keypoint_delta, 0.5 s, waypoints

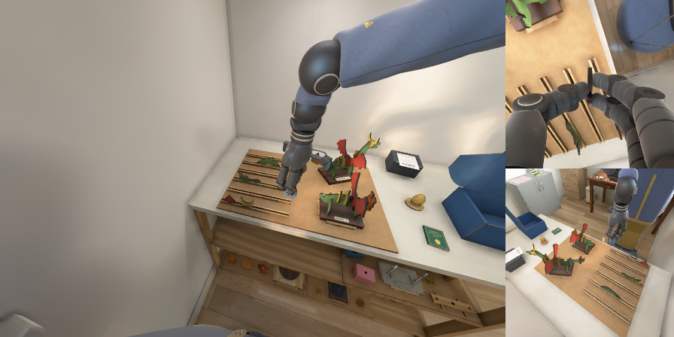R 129 410 401, -1 100 -1, -66 -1 -75, 0, tips 0 -11 175, 15 10 177, -15 11 177. Base. Camera 580, 0 64 77, 100 0 0

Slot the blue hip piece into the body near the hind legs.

R578447515508500492495500511t500526486i500479490m500480490 B500500500
